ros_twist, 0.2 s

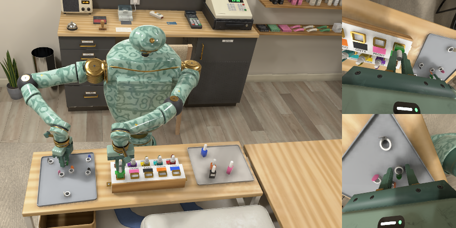R 373 -374 22, 1 0 -100, -93 37 -1, 34. L 524 -118 128, 0 -1 -100, 5 -100 1, 14. Base. Camera 1553 -163 1268, -76 18 -62, 15 98 9

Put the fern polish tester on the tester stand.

right_twist: {linear: {x: 0.000, y: 0.000, z: 0.000}, angular: {x: -0.01, y: 0.00, z: 0.00}}
right_gripper: {position: 0.000}
left_twist: {linear: {x: 0.000, y: 0.001, z: -0.003}, angular: {x: 0.02, y: -0.01, z: -0.01}}
left_gripper: {position: 0.032}
cmd_vel: {linear: {x: 0.000, y: 0.000}, angular: {z: 0.00}}
